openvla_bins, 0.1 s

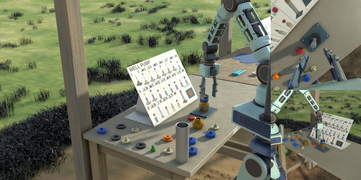R 418 26 1942, 5 93 36, 92 -18 35, 66. Base. Camera 1656, -4 -94 -35

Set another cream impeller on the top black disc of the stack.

129 136 113 128 124 127 122 128 128 128
